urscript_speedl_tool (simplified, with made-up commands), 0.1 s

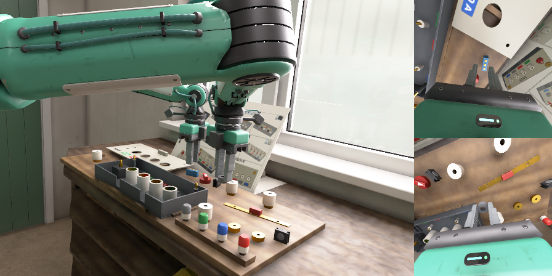R 62 258 767, 0 100 0, 61 0 -79, 24. L -26 290 993, 0 100 0, 47 0 88, 26. Base. Camera 1145, 2 21 98, 100 -8 0

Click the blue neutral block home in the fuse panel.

right: speedl(in_tool([-0.185, -0.209, 0.004, -0.04, 0.09, -0.18]), a=5)
right: rq_move(254)
left: speedl(in_tool([-0.002, 0.010, 0.040, -0.01, 0.00, -0.04]), a=5)
left: rq_move(195)
set_base([0.000, 0.000, 0.00])
